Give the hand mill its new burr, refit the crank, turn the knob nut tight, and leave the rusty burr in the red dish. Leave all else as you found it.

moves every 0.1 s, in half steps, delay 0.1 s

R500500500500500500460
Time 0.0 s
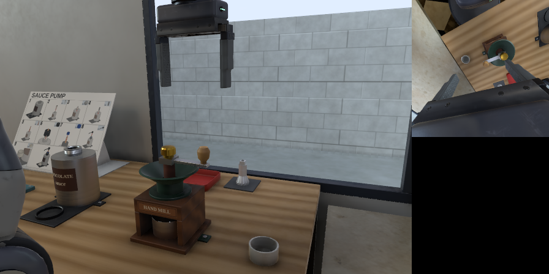C514 R497511381500600500414500550110e445461316

R491510509500508500460
R479524526500522500460
R466542541500534500460
R459556550502542500460
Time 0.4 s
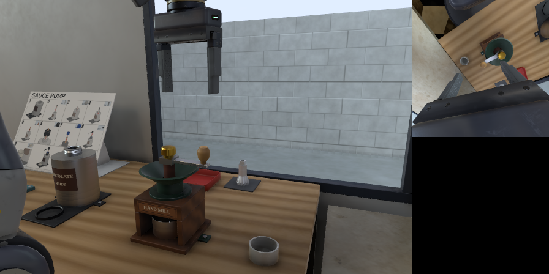C514 R494515385500600499420500560087e445461316

R457566554502546500464
R459572552500548500500
R466576541500548500500
R475584530502548500500
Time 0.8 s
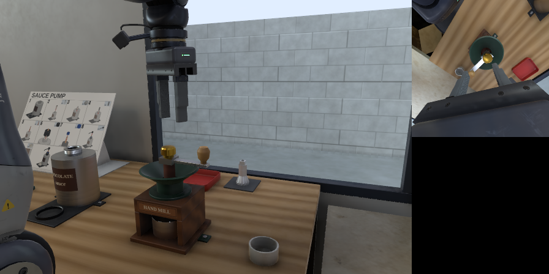C514 R485530396500600499445501584051e447461321

R486576517502534500500
R493562507502516500469
R500536500
R500514498
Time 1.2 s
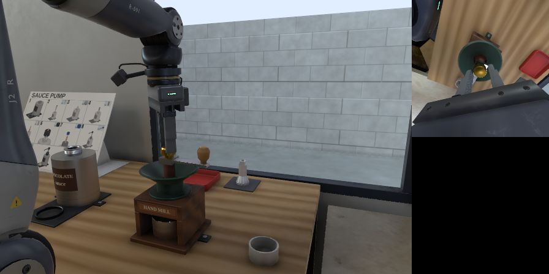C514 R482545400500600500464501593033e449462325

hold
hold
hold
R500502500500480500500
R500502500500456500500
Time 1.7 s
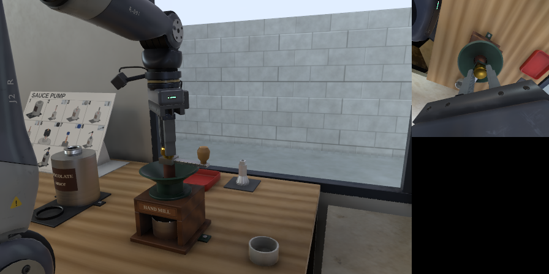C514 R482545399501600500462500593028e449462326

R500502500500428500500
R500502500500406500500
R500502500500398500500
R500502500500398500500
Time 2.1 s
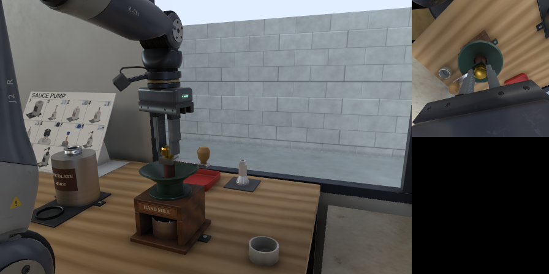C514 R482545399500600500418500558028e449462326

R500502500500396500500
R500502500500396500500
R500502500500394500500
R500502500498396500500
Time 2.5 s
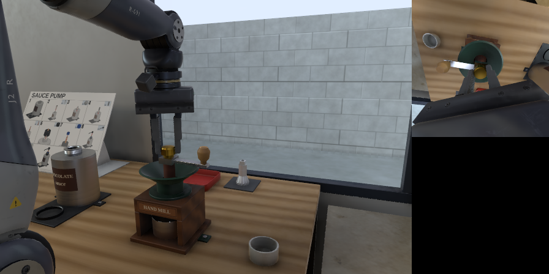C514 R482545399500600500401500484028e449462325

R500502500500398500500
R500502500500396500500
R500502500500394498500
R500502500500396498500
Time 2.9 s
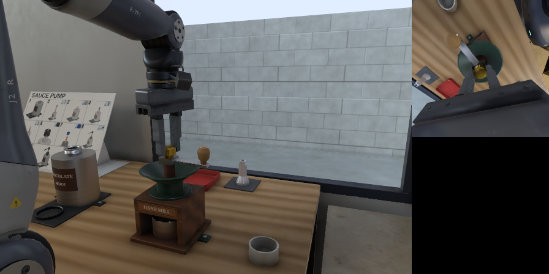C514 R482545399500600500440500420028e449462326

R500502500500396500500
R500502500500398500500
R498502500500396500500
R498502500500394500500
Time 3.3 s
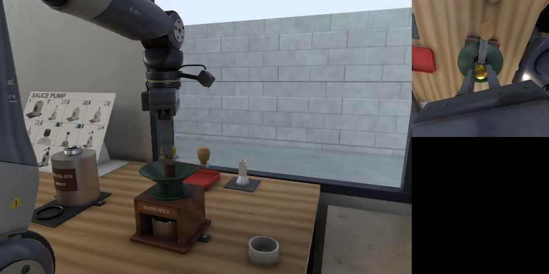C514 R482545399500600500512500401028e449462326

R500502500500394500500
R500502500500404500500
R500502500500440500500
hold
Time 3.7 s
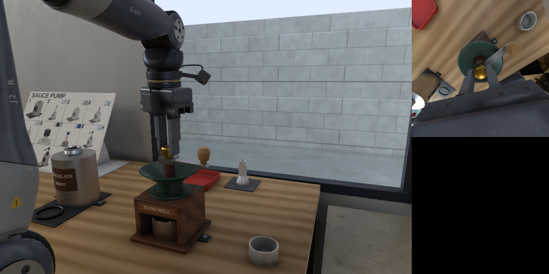C514 R482545399500600500574500433028e449462326

hold
R500502500500498500500
hold
R500500500500500500500
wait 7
R500500500500500500510
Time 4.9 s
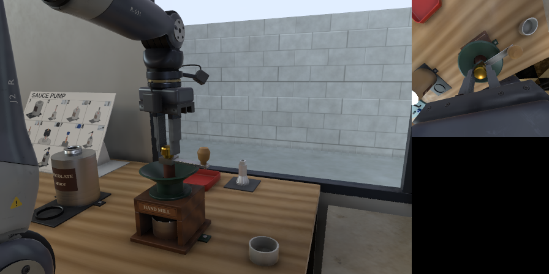C514 R482545399500600500577500436028e449462326

R500500500500500500509
hold
R500500498500528500500
R500500498500572500500
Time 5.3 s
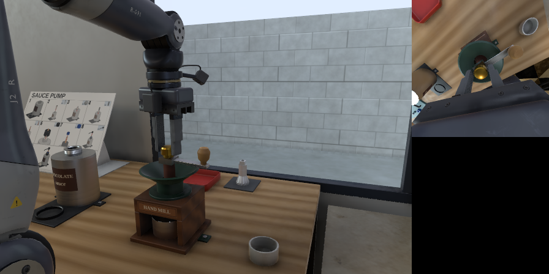C514 R482545400500600500577500436037e449462326

R500500498500600500500
R500500498500606500500
R500500498500608500500
R500500498500608500500
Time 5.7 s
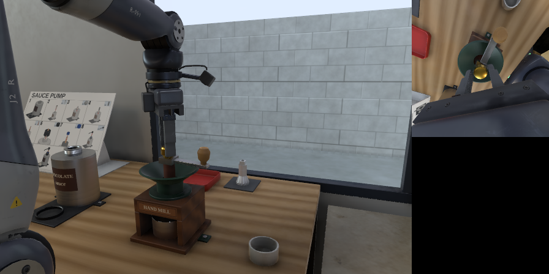C514 R482545400500600500522500402037e449462326

R500500500500608500500
R500500500500608500500
R502500500500610500500
R502500498500608500500
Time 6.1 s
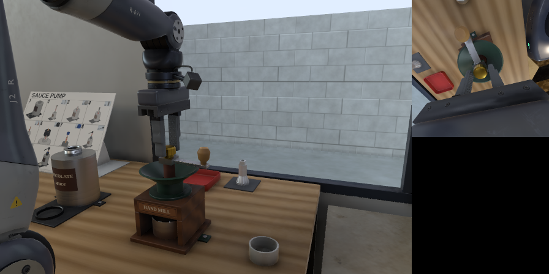C514 R482546400500600500443500418037e449462326

R500500498502608500500
R500500498502608500500
R500500498500608502500
R500500498500610502500
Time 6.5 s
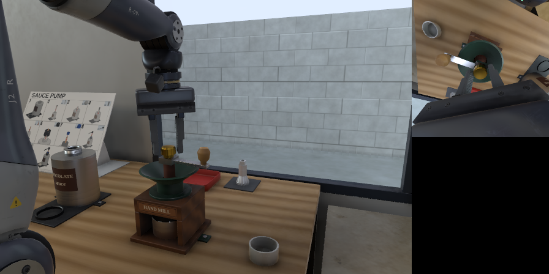C514 R482546400500600501401500485037e449462325

R500498500500608500500
R500498500500608500500
R500500498500608500500
R500500498500606500500
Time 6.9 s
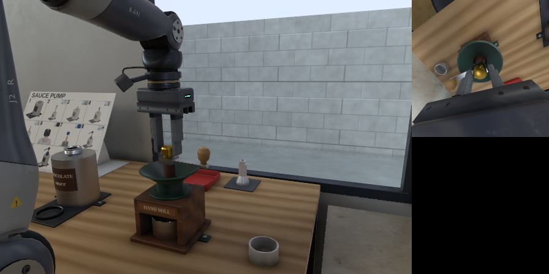C514 R482546400500600500422500563037e449462326

R500500500502608500500
R502500500502610500500
R500500498500610502500
R500500498500608502500
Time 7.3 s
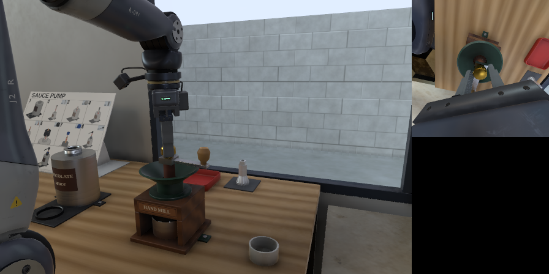C514 R482546400501600500493500600037e449462326

R500500498502608500500
R500498498502608500500
R500498500500608500500
R502500500500606500500
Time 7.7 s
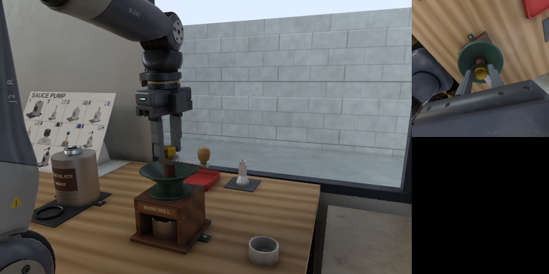C514 R482546399500600500569500573037e449462326

R500500498500608500500
R500500498500610500500
R500500500500582500500
R500500500500536500500
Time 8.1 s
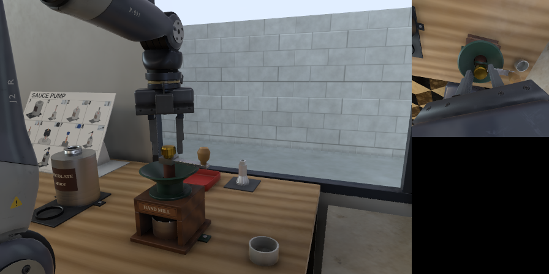C514 R482546399500600500600500500037e449462326

R500498498500508500500
R500500498500500500482
hold
hold
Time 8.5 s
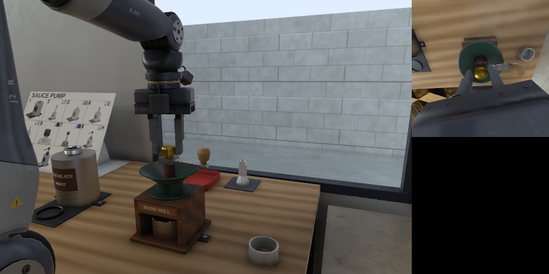C514 R482546399500600500599500484037e449462326

hold
R500498500
R500498500500472500500
R500498500500428500500
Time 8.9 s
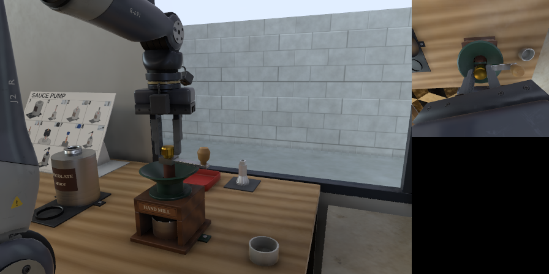C514 R482546399500600499599500484028e449462326

R500498500500398500500
R500498500500392500500
R500498500500394500500
R500498500500392500500
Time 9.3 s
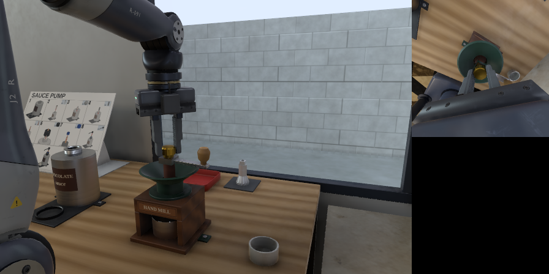C514 R482546399500600500587500548028e449462326

R500498500500390500500
R500498500500392500500
R500498500500392500500
R500498500500392500500
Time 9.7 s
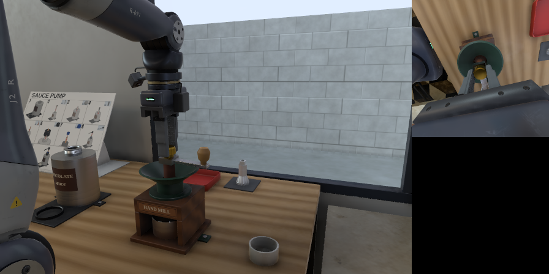C514 R482546399500600500524500597028e449462326

R500498500500392498500
R500498500500390498500
R500498500500390500500
R500498500500392500500
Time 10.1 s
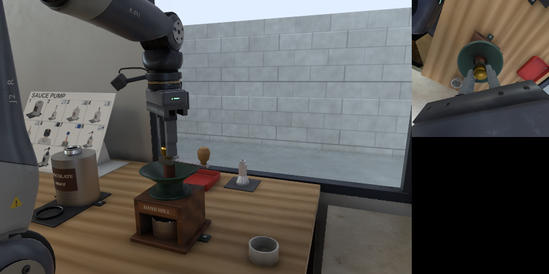C514 R482546399500600500445500583028e449462326

R500498500500392498500
R500498500500390498500
R500498500500392498500
R500498500500394498500
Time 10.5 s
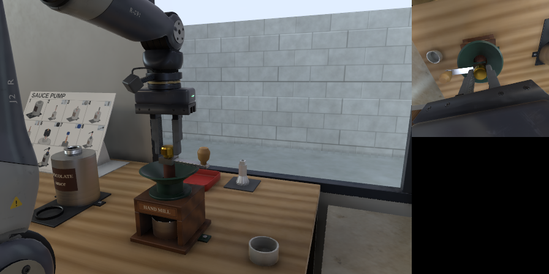C514 R482546399500600500401500516028e449462326

R500498500500392498500
R500498500500390498500
R500498500500392498500
R500498500500392498500
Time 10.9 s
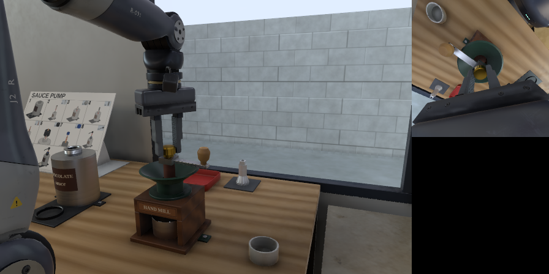C514 R482546399499600500421499439028e449462326

R500498500500390498500
R500498500502392498500
R500498500502392498500
R500498500500390498500
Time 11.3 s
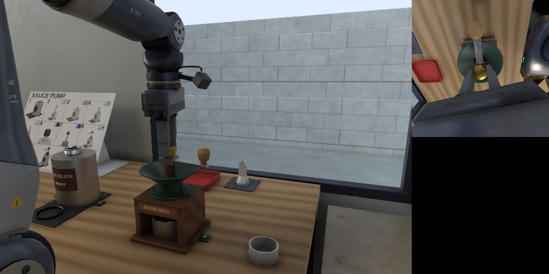C514 R482546399499600500490500401028e449462326

R500498500500390500500
R500498500502392500500
R500498500502422500500
R500498500500462500500
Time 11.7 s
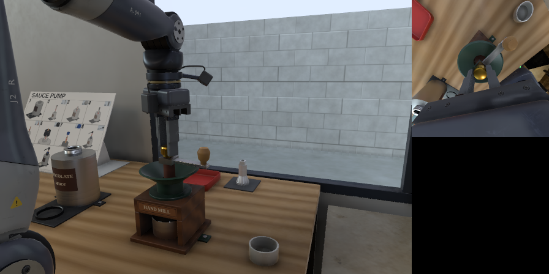C514 R482546399500600500566500425028e449462326

hold
hold
R500498500500502500510
R500498500502502500509
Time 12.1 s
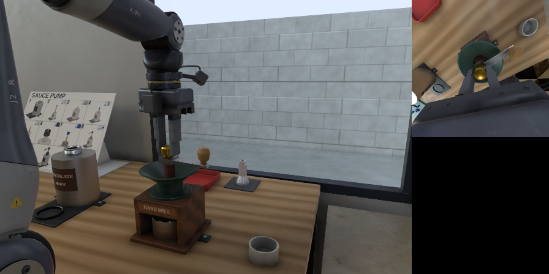C514 R482546399500600500578500437028e449462326

hold
R500500498500500500500
R500500498498510500500
R500500498500550500500
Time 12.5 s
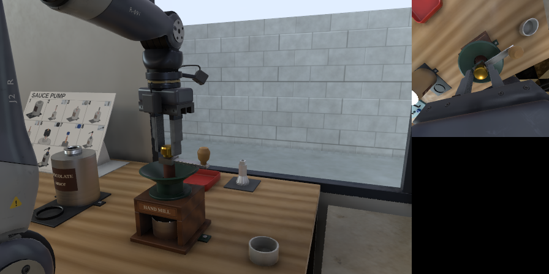C514 R482546400500600500577500437037e449462326

R500498498500588500500
R500498498500606500500
R500500500500608500500
R500500500502608500500
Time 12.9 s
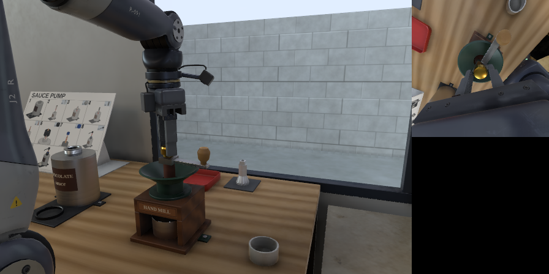C514 R482545399500600500532500405037e449462326

R502500498502608500500
R502500498500608502500
R500500498500610502500
R500498500500610500500
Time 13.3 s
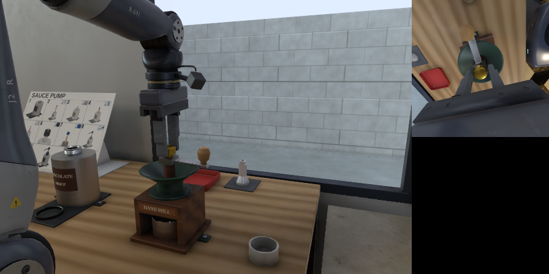C514 R482546400500600500453500412037e449462326

R500498498500610500500
R500500498500610500500
R500500498500608500500
R500500500502608500500
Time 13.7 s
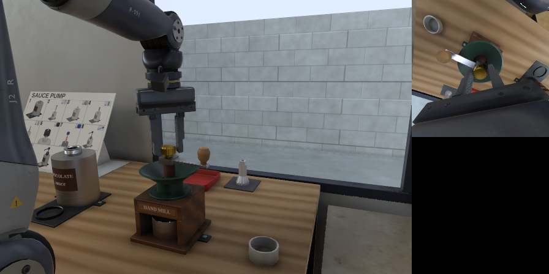C514 R482546399500600500403500475037e449462326

R500500500502608500500
R500498498500608502500
R500498498500610502500
R502500500500608500500
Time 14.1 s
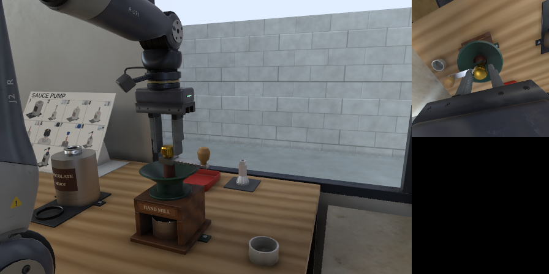C514 R482545399500600500416500554037e449462326

R500500500500608500500
R500500498502606500500
R500498498502610500500
R500498498500608500500
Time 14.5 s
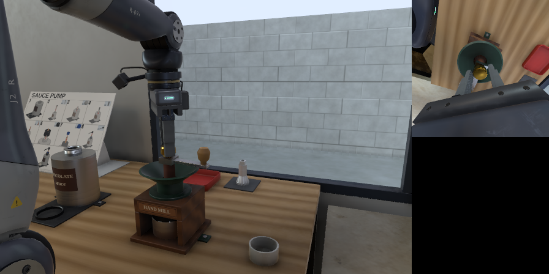C514 R482546400500600500482500598037e449462326

R500500500500608500500
R500500500502610500500
R502500498502608500500
R502498498500606502500
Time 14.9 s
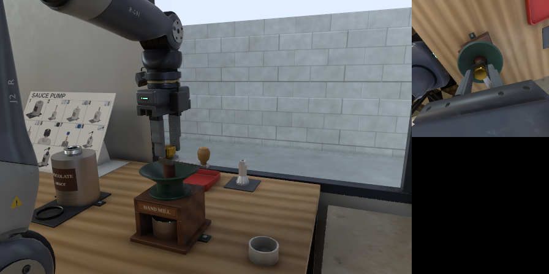C514 R482546400500600500561500579037e449462326

R500500498500610502500
R500500500500610500500
R500498500500598500500
R500498500500558500500
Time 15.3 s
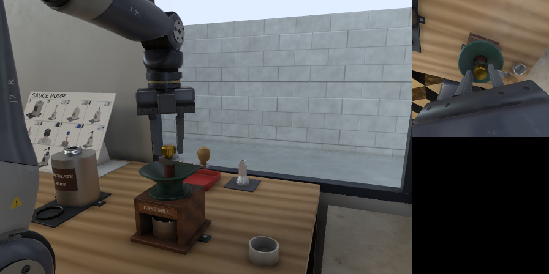C514 R482546399500600500599500510037e449462326

R500500498500518500500
hold
R500500498500500500482
hold
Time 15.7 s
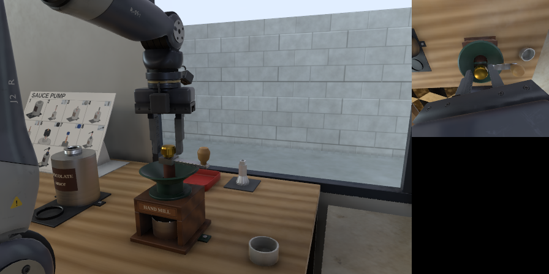C514 R482546399500600499599500484037e449462326

hold
R500498500
R500498500502490500500
R500498500502450500500
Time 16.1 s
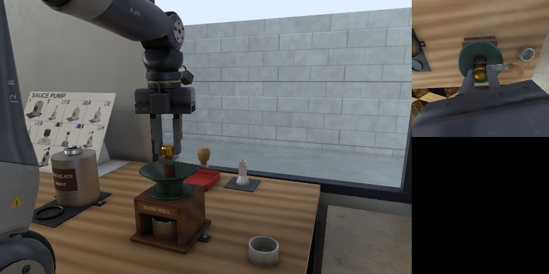C514 R482546399500600499599500484028e449462326

R500498500500410500500
R500498500500394500500
R500498500500394500500
R500498500500392498500
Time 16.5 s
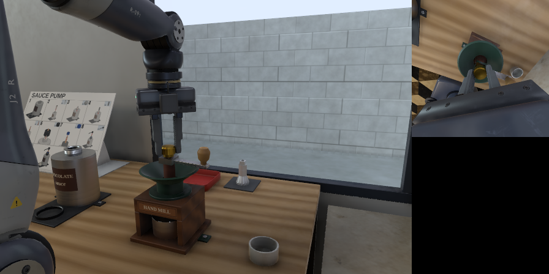C514 R482546399500600500592500540028e449462326

R500498500500390498500
R500498500500392500500
R500498500500390500500
R500498500500392500500
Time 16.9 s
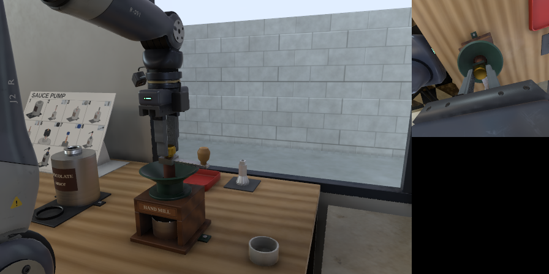C514 R482546399500600500534500594028e449462326

R500498500500392500500
R500498500500392498500
R500498500500390498500
R500498500500392500500
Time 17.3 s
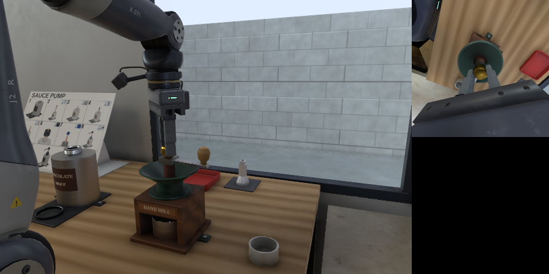C514 R482546399500600500454500589028e449462326

R500498500500392500500
R500498500500392500500
R500498500500392500500
R500498500500392498500
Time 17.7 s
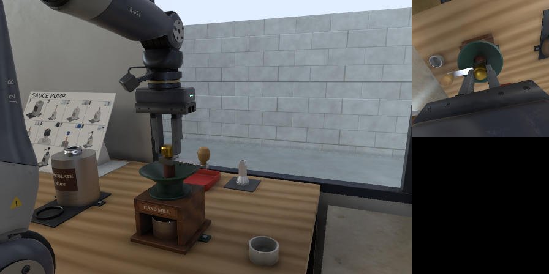C514 R482545399500600500404500527028e449462326

R500498500500392498500
R500498500500392500500
R500498500500392498500
R500498500500390498500
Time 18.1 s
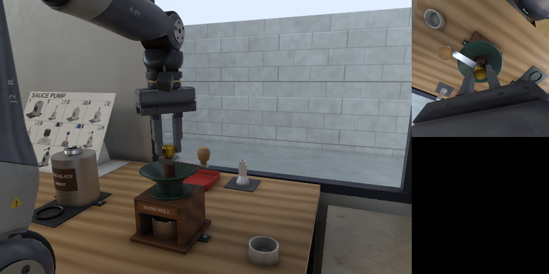C514 R482545399499600500415499448028e449462326

R500498500500392500500
R500498500500392500500
R500498500500390498500
R500498500500392500500
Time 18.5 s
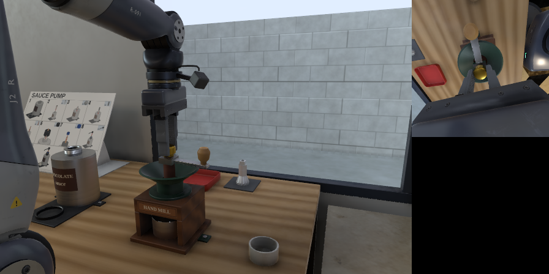C514 R482545399500600500481500402028e449462326

R500498500500392500500
R500498500500392500500
R500498500500400500500
R500498500500440500500
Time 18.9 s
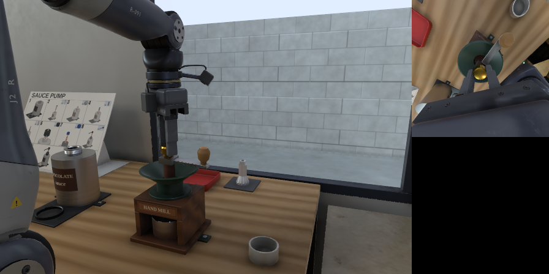C514 R482545399500600500558500419028e449462326

R500498500500480500500
hold
hold
R500498500500502500510
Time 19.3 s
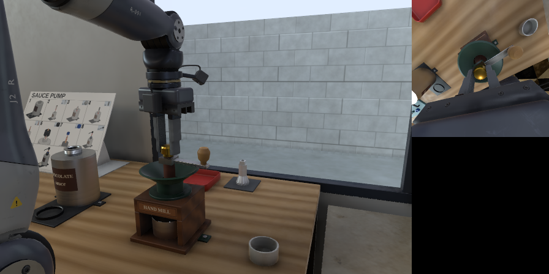C514 R482545399500600500578500437028e449462326

R500498500500502500509
hold
hold
R500500498500510500500
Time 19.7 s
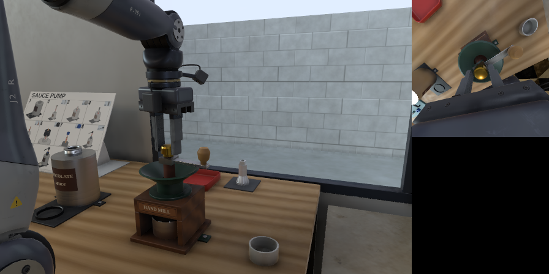C514 R482545400500600500578500437037e449462326

R500498498502550500500
R500498498502590500500
R500500498500606500500
R500500500500610500500
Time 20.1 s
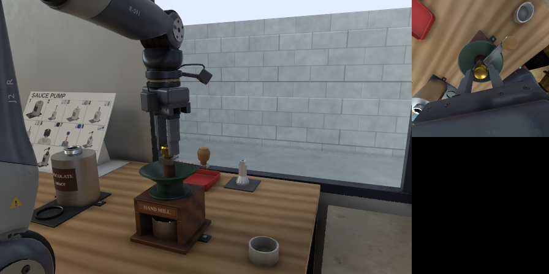C514 R482545400500600500551500414037e449462325

R500500500500608500500
R502500498500606502500
R502500498500606502500
R500498498500608500500
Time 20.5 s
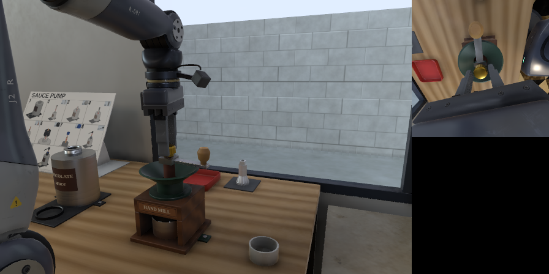C514 R482545400500600500471500404037e449462326

R500498500500610500500
R500500500500608500500
R500500498500606500500
R500500498502608500500
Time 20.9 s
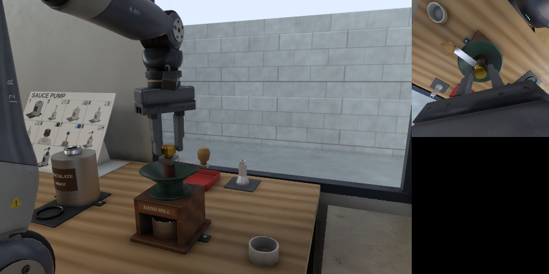C514 R482545400500600500410500456037e449462326

R500498498502610500500
R500498498500608502500
R500500500500608502500
R502500500500608500500
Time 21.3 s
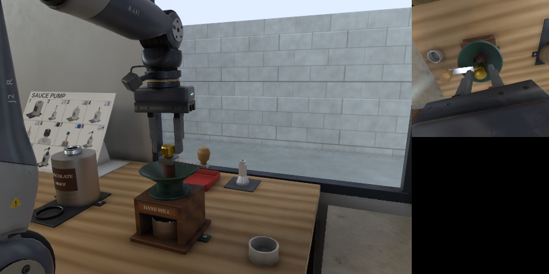C514 R482545399500600500407500536037e449462325

R500500498500606500500
R500500498502610500500
R500500498502610500500
R500498498500608500500
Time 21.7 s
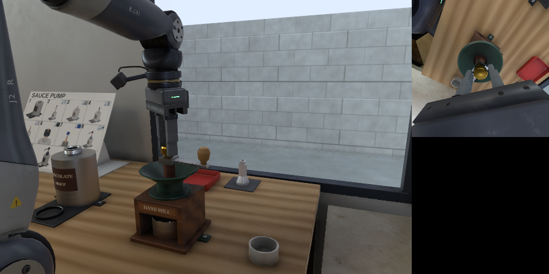C514 R482545399500600500463500593037e449462325

R500498500500608502500
R500500500500608502500
R502500498500608500500
R502498498500608500500
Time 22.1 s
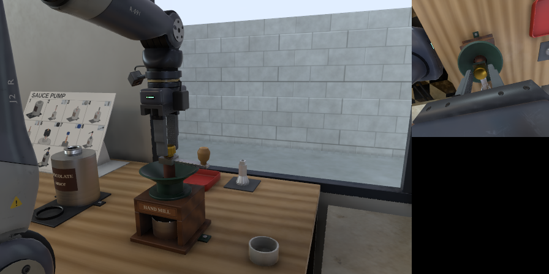C514 R482545400500600499543501590037e449462326

R500498500502608500500
R500500500502608500500
R500500498500608500500
R500500498500598500500
